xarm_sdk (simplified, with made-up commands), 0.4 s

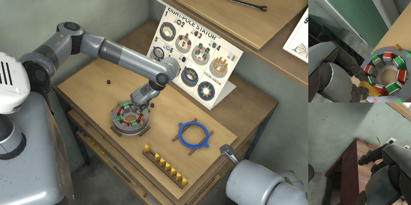R 554 -243 495, 0 0 -100, 100 0 0, 71, tips 17 -13 122, 29 105 124, 6 44 75, -13 40 67. L 413 317 133, 0 -2 -100, 99 12 -1, 0, tips 16 -34 123, 24 -56 125, 6 -45 64, -13 -42 57. Base. Camera 241 -393 1200, 17 55 -82, 95 -31 -1
right.set_servo_cartesian([554.5, -243.3, 494.8, 180.0, 0.0, 90.0])
right.set_gripper_position(628)
right.move_thumb(16.8, -13.0, 121.8)
right.move_index(29.0, 104.9, 123.5)
right.move_middle(5.6, 44.1, 75.4)
right.move_ring(-13.0, 39.8, 67.3)
left.set_servo_cartesian([413.2, 316.7, 133.0, -179.7, 1.0, 96.8])
left.set_gripper_position(0)
left.move_thumb(15.8, -34.4, 122.8)
left.move_index(24.3, -56.4, 124.7)
left.move_middle(5.6, -44.5, 64.2)
left.move_ring(-13.5, -42.1, 56.9)
base.move(0.0, 0.0, 0.0)

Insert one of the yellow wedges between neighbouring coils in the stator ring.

right.set_servo_cartesian([554.8, -243.3, 494.3, 180.0, 0.0, 90.0])
right.move_thumb(16.8, -12.7, 121.9)
right.move_index(29.1, 104.9, 123.5)
right.move_middle(5.6, 44.1, 75.3)
right.move_ring(-13.1, 39.7, 67.6)
left.set_servo_cartesian([413.8, 326.0, 125.4, -179.8, 0.5, 94.6])
left.move_thumb(19.3, -46.4, 119.0)
left.move_index(23.3, -44.5, 119.8)
left.move_middle(5.6, -44.1, 64.2)
left.move_ring(-13.2, -41.3, 57.3)
